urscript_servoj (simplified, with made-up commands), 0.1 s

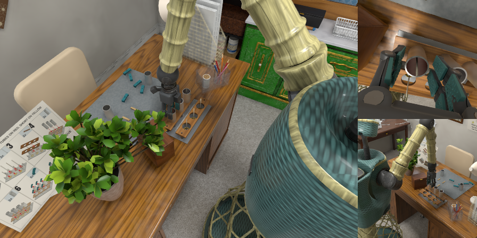R joints 141 7 -2 129 -20 -13 25, 561 -272 119, 0 -1 -100, -21 -98 1, 54. Torso joints 646. Base. Camera 296 335 942, 21 -56 -80, -95 -32 -3
servoj([2.4585, 0.1182, -0.0425, 2.2442, -0.3452, -0.2215, 0.4365])
rq_move(133)
set_torso([0.646])
set_base([0.000, 0.000, 0.0000])

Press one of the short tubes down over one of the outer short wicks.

servoj([2.4667, 0.1188, -0.0420, 2.2486, -0.3451, -0.2257, 0.4352])
set_base([0.000, 0.000, -0.0002])
